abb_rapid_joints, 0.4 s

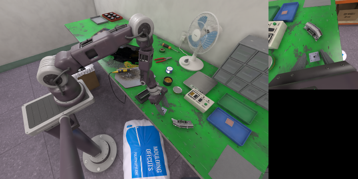R joints 17 68 -7 114 -135 31 10, 511 -251 17, 17 -55 -82, -96 -29 0, 58. Camera 156 -400 631, 38 50 -78, 79 -61 0
MoveAbsJ [17.3,67.7,-7.0,113.9,-135.4,30.9,9.8], vmax, fine, tool0;
g_MoveTo 57.6;

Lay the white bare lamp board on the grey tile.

MoveAbsJ [17.8,68.2,-6.8,113.6,-136.4,31.4,10.0], vmax, fine, tool0;
g_MoveTo 35.6;
